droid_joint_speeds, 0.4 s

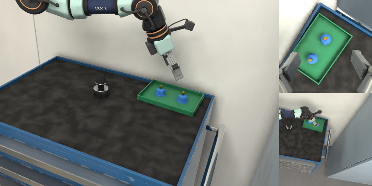R joints -16 8 89 8 -70 162, 466 169 120, 39 26 -88, 55 -83 1, 96. Torso joints 592. Base. Camera 653 -614 502, -31 80 -51, 92 39 6

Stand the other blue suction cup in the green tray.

[0.03, -0.11, 0.32, 0.01, -0.21, 0.00, 0.00, 0.000, 0.000, 0.000, 0.000]
